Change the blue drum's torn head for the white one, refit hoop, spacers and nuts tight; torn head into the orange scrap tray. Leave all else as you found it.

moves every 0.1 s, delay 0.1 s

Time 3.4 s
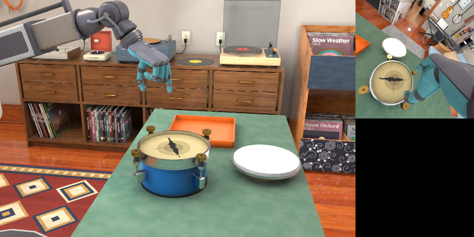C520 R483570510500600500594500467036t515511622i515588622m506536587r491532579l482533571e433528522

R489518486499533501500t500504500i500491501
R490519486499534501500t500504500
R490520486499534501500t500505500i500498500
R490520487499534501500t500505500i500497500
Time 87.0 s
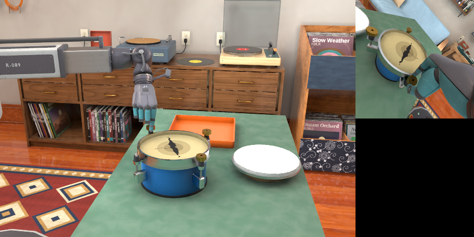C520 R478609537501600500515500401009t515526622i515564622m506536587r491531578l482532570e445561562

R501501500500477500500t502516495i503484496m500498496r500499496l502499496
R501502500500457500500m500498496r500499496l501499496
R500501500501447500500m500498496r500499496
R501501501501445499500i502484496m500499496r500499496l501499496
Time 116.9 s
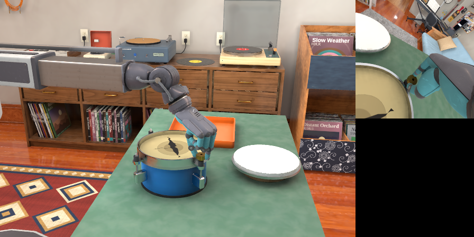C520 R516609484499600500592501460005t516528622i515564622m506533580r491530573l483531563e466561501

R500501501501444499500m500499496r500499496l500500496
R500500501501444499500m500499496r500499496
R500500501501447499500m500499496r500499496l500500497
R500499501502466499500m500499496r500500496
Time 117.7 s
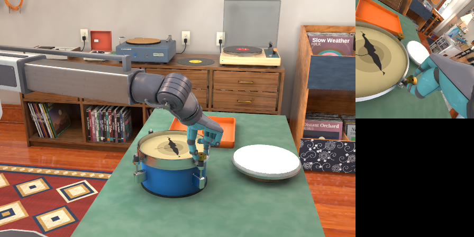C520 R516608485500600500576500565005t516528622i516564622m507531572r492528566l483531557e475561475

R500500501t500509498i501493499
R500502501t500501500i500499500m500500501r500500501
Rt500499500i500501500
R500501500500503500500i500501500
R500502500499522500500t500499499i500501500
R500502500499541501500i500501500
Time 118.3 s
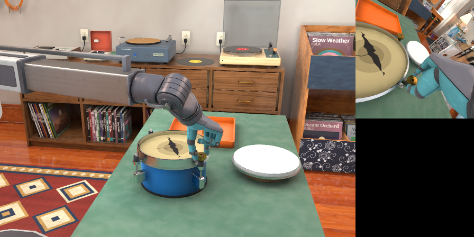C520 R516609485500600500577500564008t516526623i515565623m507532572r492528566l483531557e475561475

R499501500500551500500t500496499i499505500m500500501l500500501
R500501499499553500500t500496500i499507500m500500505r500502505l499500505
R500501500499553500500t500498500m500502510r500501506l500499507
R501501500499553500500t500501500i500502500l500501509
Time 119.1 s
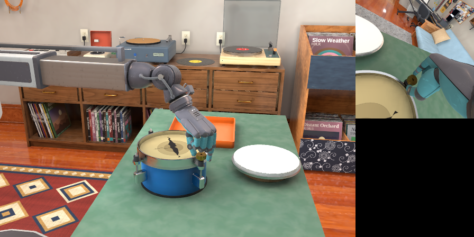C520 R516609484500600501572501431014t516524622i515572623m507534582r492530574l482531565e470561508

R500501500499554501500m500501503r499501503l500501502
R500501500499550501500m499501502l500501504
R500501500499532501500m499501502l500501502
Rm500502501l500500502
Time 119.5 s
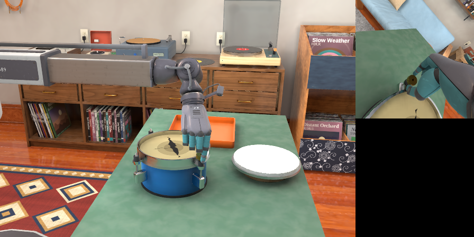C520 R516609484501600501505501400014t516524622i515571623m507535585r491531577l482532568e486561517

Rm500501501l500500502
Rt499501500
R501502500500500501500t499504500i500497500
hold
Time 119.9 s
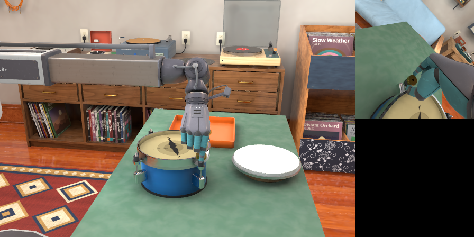C520 R516609484501600501494501400015t515524622i515571623m506536586r491531578l482532570e489561517

R500501500t500504500i500496500
Rt500501500i500496500
Rt500499500i500496500
Ri500495499
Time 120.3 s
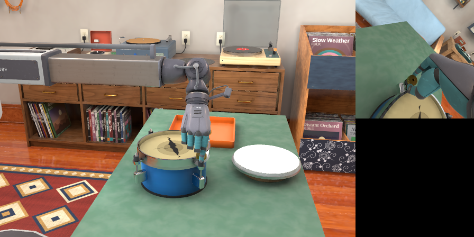C520 R516609484500600501494501400010t515527622i515567623m506536587r491531578l482532570e489561517

Ri501495499
Rt500504499i500497499
Rt501510498i501492499m500499497r500499497l501500499
Rt502515496i502486497m500498496r501499496l501499496
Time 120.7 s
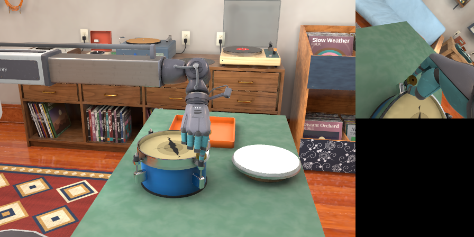C520 R516609484500600501494501400010t515526622i515564622m506536587r491531578l482532570e489561517

Rt502515496i503485497m500498496l502499496
R500501500500497500500i502484496m500498496r500499496l502499496
R501501500500479500500m500498496r500499496l502500496
R501501501500459500500t501515495m501499496r500499496l501499496
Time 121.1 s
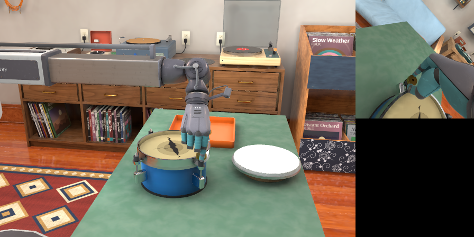C520 R516609484500600501496501400006t515528622i516563622m506534582r492530575l483531566e489561517

R500501501500449499500m501499496r500499496l501499496
R501501501501447499500i502485496m500499496r500499496l500499496
R501501501501447499500t501514496m500499496r500499496
R500501501501447498500m500499496r500499496
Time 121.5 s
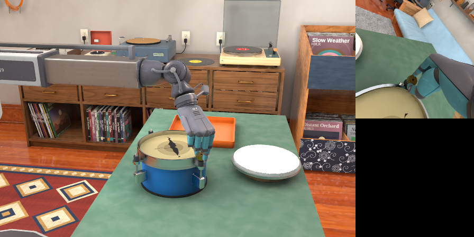C520 R516609484499600500559501419005t515528622i515564622m507533578r492529571l484530561e473561511

R500501501501447498500m500499496r500499496l500501499
R500501501501447499500
R501501501501447499500t501513496m500500497r500500497l500501499
R501501501501447499500
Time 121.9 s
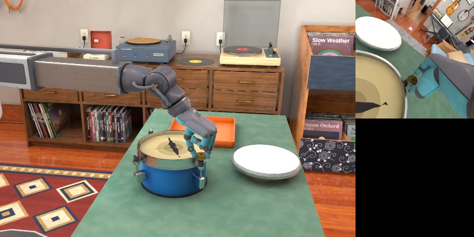C520 R516609484499600499599501484004t515529622i515564622m507532573r492528567l483530558e465561495

R500500501501447499500
R500500501502450500500m500501498r500500497
R500498501502468500500
R500497500
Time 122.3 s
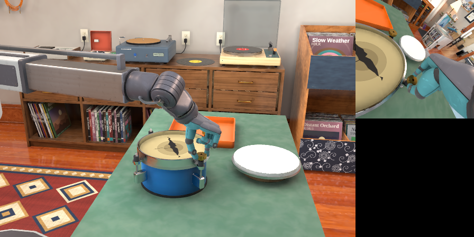C520 R516609485500600499583501556005t515528622i516564622m507532571r492528566l483531557e473561478

hold
hold
R500500501t500507498i501492498r500500499
R500502501t500501500i500501500r500500501
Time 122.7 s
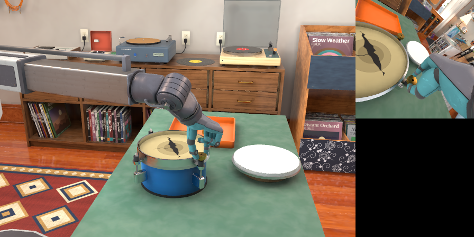C520 R516608485500600500576500565006t516528622i516564622m507533570r492528565l483531557e475561475

Rt500499500r500500501
R500501500500503500500i500501500r500500499
R500501500500521501500t500499500r500500499
R500502500500541501500i500501500
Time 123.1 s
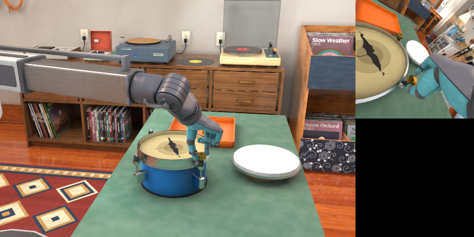C520 R516609485500600500580500560008t515526622i515565622m507533570r492528565l483531557e475561475

R500502500499551500500t500498499i500502500
R500501500499553500500t501498499i500502500
R500501500499553500500i500502500
R500501500499553500500t500499500m500502505r499501505l500499504
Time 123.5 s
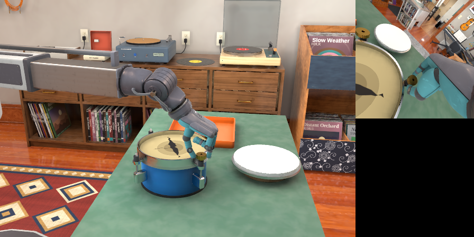C520 R516609484499600501600501492011t516524621i516567622m507533570r492528565l483531557e466561490

R500501500498553500500i499502500m500501510r499501506l499500509
R500501500498553501500i499502500m500500510r499500506l500500506
R500501499498553501500m499502509r500502507l500501504
R500501499499554501500m499503505r500502505l500502507
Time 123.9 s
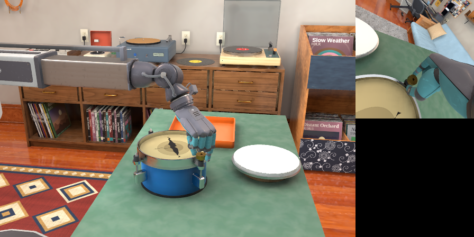C520 R516609484499600501565501424014t516523622i515570623m507533579r492529572l482530564e470561508

R500501500499554501500m499503505r500502505
R501501500498550501500
R501501500498531501500r500501501
R500501500499512501500m500500502
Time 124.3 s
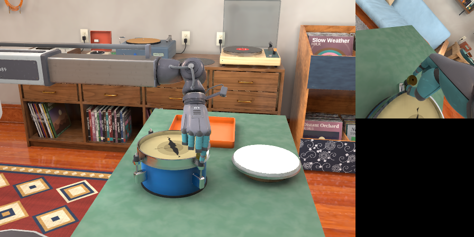C520 R516609484501600501499501400015t515523622i515570623m506536585r492531578l482532570e486561517

hold
R500501500t499501500i500502500
Rt499504500i500498500m500500501
Ri500498500
Rt500504500i500498500
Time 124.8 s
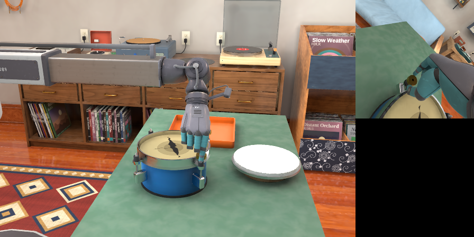C520 R516608484500600500494500400015t515524622i515571623m506536586r492532578l482532570e489561517

Rt500504500i500498500
Rt500499500
Ri500498500
Ri500498500
Ri500498500
Ri500498500
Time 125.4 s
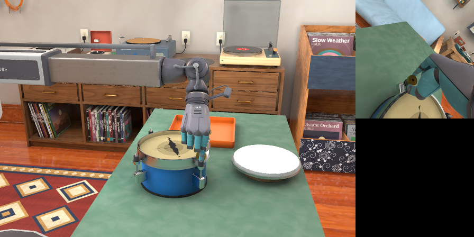C520 R516608484500600500494500400011t515525622i515567623m506536587r492532578l482532570e489561517

Ri500497500
Ri501496499
Ri501495499
Rt501504499i501497499
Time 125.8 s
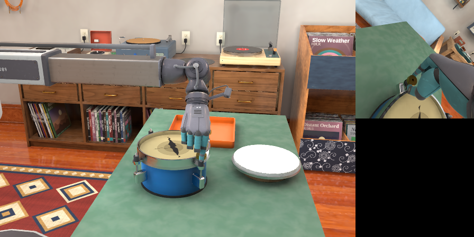C520 R516609484500600500494500400010t515525622i515565623m506536587r492532578l482532570e489561517

Rt501510498i501491499m500499497r500499497l501500498
Rt502515496i502486497m500498496r500499496l501499496
R500501501500496500500i502485496m500498496r500499496l502499496
R501501500500478500500t501514496i502484496m500498496r500499496l501499496
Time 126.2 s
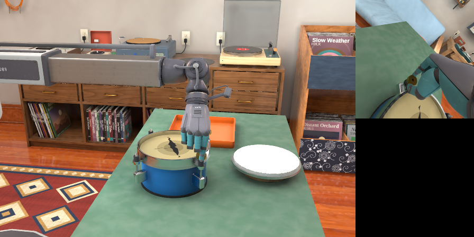C520 R516609484500600500494500400007t515527621i516564622m506535585r492531576l482532568e489561517

R501501500501459500500m501498496r500499496l501500496
R501501501501450499500m501499496r500499496l501499496
R501501501500447499500t501514496m500499496r500499496l501500496
R500501501500447499500m500499496r500499496l501500496
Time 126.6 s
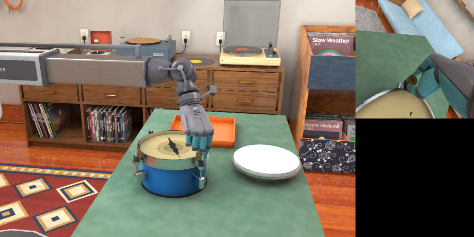C520 R516609484499600501542501409006t515528622i516563622m507533580r492530572l483531563e477560513

R500501501501447499500m500499496r500499496
R500501501501447499500m500499496r500499496l500500497
R500501501501447498500m500499496r500499496
R500501501501447499500
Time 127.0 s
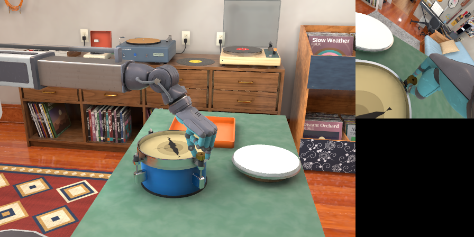C520 R516609484499600499594501466005t515528622i516564622m507532575r492529568l484531558e466560499

R500501501501447499500m500500497r500500497
R500501501502447499500
R500500501502450500500
R500498500502468500500m500501498r500501498
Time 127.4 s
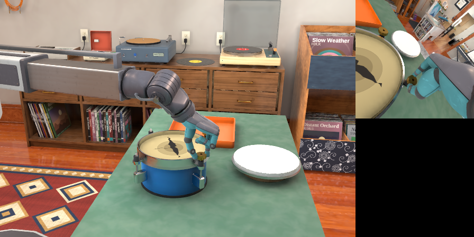C520 R516609485500600499591500541005t515528622i516563622m507532572r492528565l483531557e470561481

R500497500
hold
R500501501500500501500
hold
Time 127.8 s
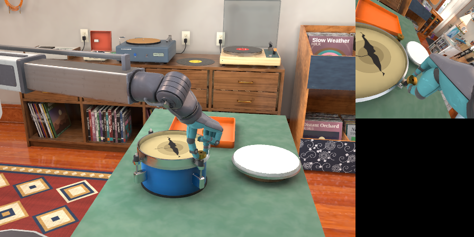C520 R516608485501600500576500565006t515528622i516563622m507533570r493529564l483531557e475560475

hold
R501492500
R501483502
R504477512500503500500
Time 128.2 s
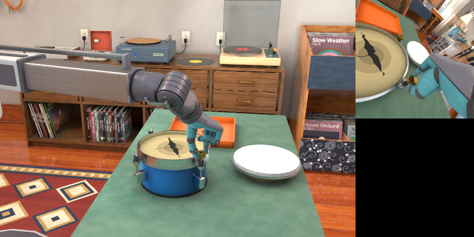C520 R516606485500600500576500565006t515528622i516563622m507533570r493529564l483531557e475559475

R508475525500507500500
R513475539500510500500
R516481549500511500500
R518489554500513500500
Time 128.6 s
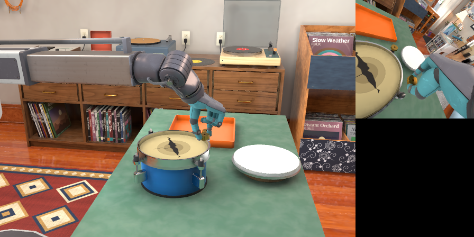C520 R519596494500600500582500558006t515528622i516563622m507533570r493529564l483531557e476550485

R518497555500514500500
R518506556500514500500
R518513555500515500500
R517521553500515500500
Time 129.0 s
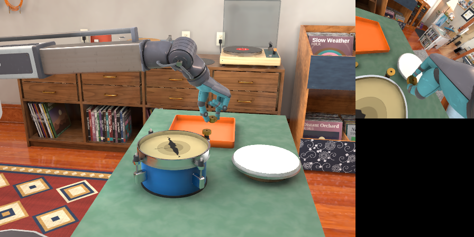C520 R527593518499600500591501540006t515528622i516563622m507533570r493529564l483531557e479547510

R516528549500515499500
R515535545500515499500
R513541541500515500500
R511546534500514500500
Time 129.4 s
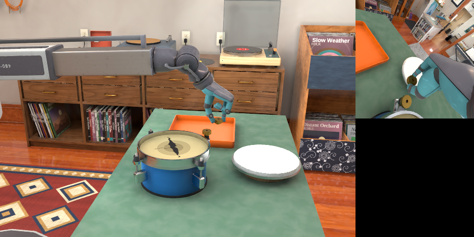C520 R534605539500600500598500519006t515528622i516563622m507533570r493529564l483531557e483557533

R509550529500513499500
R506550521500511499500
R504548514500509500500
R502539507500507500500
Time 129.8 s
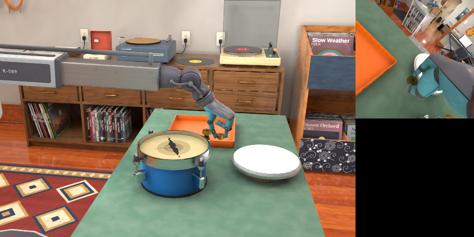C520 R538625552500600500600500500006t515528622i516563622m507533570r493529564l483531557e485575549

R501530502500505500500
R500521500
R499516500t501511497i502488497
R500508500t500504499i501496499r500500499
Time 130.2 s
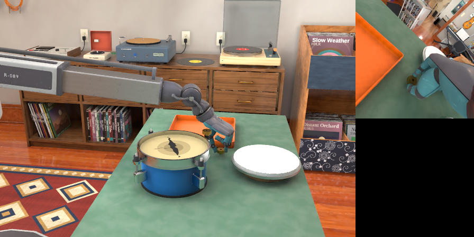C520 R539638554500600501600500492006t515528622i516563622m507533570r493529564l483531557e486587552

Rt500499500i500501500r500500501
Rr499500500
Rt500499500r500500499
Rt500499500i499501500r500500499
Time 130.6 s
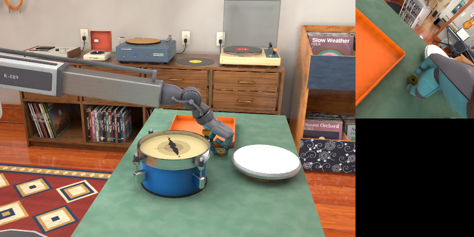C520 R539640554500600501600500492008t514526622i516565622m507533570r492529565l483531557e486588552

Rt500497500i499503501
Rt500493500i499509501m500500504r500500503l500500502
Rt501492500i500510500m500501506r499501507l500500505
Rt501495500i500507500m500502511r499501505l499501510
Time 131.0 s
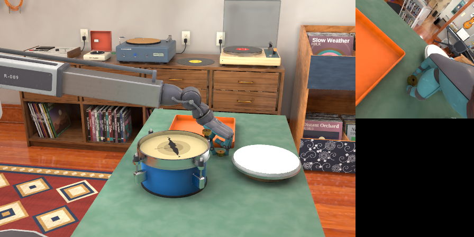C520 R539640554500600501600500492015t514522622i515570623m507533572r493529566l483531558e486588552

Rt500499500m500501506r499500503l499501506
Rt500501500m500500507r500501503
Rm499501506r500501503l500501502
Rt500501500l500501503
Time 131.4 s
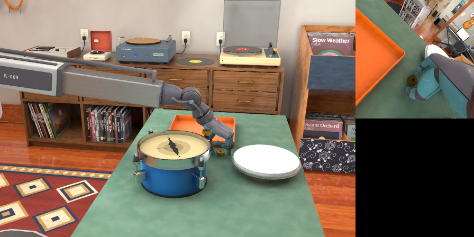C520 R539640554500600501600500492020t515519622i515575623m507534581r492530572l482531564e486588552

Rr499501505l500501505
Rm500501502r499501503l500501502
R500500500m500501502r500501503l500501502
Rl500500502
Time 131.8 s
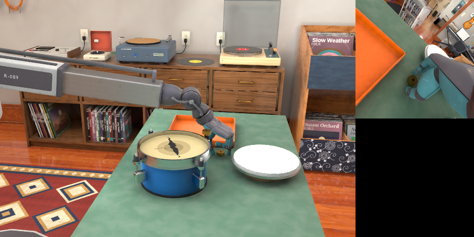C520 R539640554500600501600500492021t515520622i515575623m506535586r491531577l482532568e486588552

Rm500501501r500500501
hold
Rl501500501
R500500500
R500493500
R500484500500501500500t500502500i500499500
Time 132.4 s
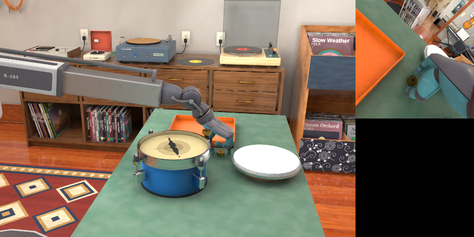C520 R539639554500600501600500492021t515520622i515575623m506536587r491531579l482532570e486588552

R499472498500508500500t500503500i500498500r500500499
R498463497499516500500t501508499i501492500m500499498r500499497l501500499
R497457494499524500500t500499500i500499500m500501500r500500499l500500501
R495456491500529501500t500506499i500494499m500500499r500500499l501500500
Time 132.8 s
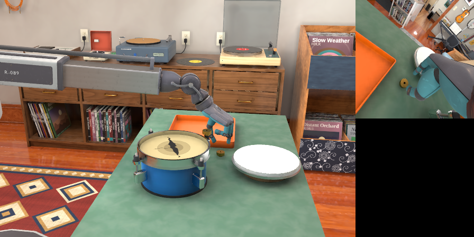C520 R538626553500600500597500476014t515524622i516571623m506536586r491531578l482532570e485578555

R493457488500532501500t499497501i499503500m500500501r500500501l500500501
R492459487499532500500
R490461485499532500500
R488464482499532501500r500500499
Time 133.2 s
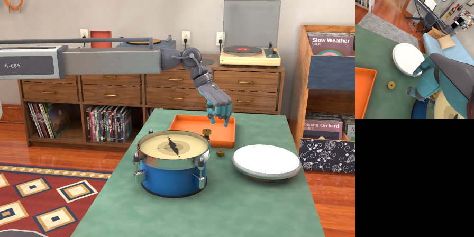C520 R535607548501600501577500436017t515523622i515572623m506536587r491531579l482532570e485561561

R486467477499532501500r500500499
R483473472499532501500
R481488470500529501500
R482503471500525501500
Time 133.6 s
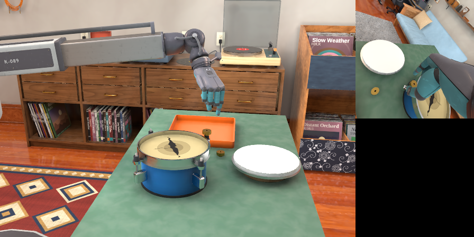C520 R528594537501600500540500408018t515522622i515573623m506536587r491531578l482532570e488549561

R487515480499519501500
R493519489499513501500
R497514495500507501500
hold
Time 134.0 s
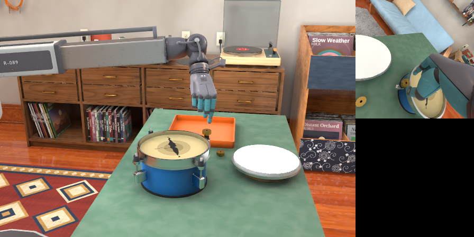C520 R523599530500600500516500401018t515522622i515573623m506536587r491531578l482532570e490552557

hold
hold
R501507500
R501513500
R501518499
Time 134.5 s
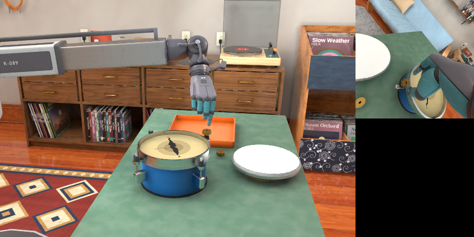C520 R523600530500600500515500401018t515522622i515573623m506536587r491531578l482532570e490554556

R500520499
R500518499
R500514499
R501508500
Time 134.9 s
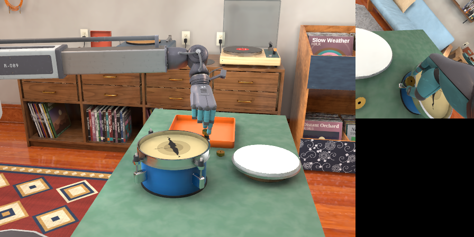C520 R524608530500600500515500401018t515522622i515573623m506536587r491531578l482532570e491560556

hold
R500501500
Rt500503500i500497500
Rt500507500i500493500
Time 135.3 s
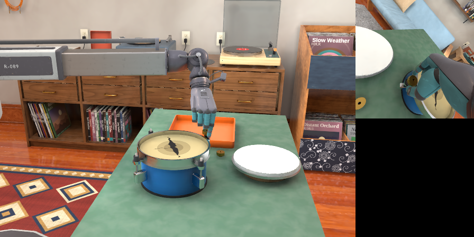C520 R524610530500600500515500401018t515522622i515573623m506536587r491531578l482532570e491562556

hold
Rt501506499i501493499
Rt501500499i501495499
Rt500500499
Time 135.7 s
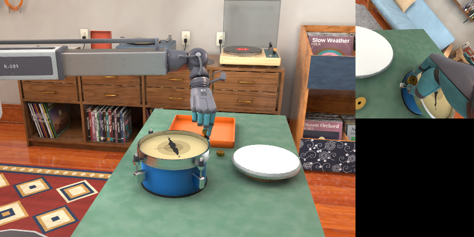C520 R524610530500600500515500401009t515527623i515565623m506536587r491531578l482532570e491562556

Rt500507498
Rt502520494i502486497m500499497r500499496l501500497
Rt504530489i504476493m500498496l502499496
Rt504531487i504473491m500498496r500499496
R500501499500496500500i504473490m500498496r500499496l502500496
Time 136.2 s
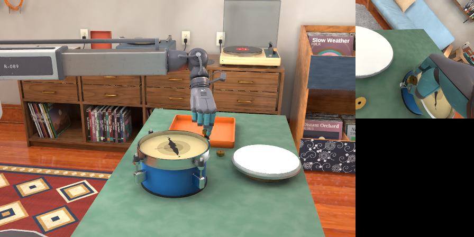C520 R524610530500600500515500401006t515528622i516564622m506535585r491531576l482532568e491562556

R501501499500477500500i502473490m500498496r500499496l502500496
R502501500501457500500t506529487m500499496r500499496l501499496
R501501500501447499500t507530487m500499496r500499496l501499496
R501501500501444499500m501499496r500499496l500499496
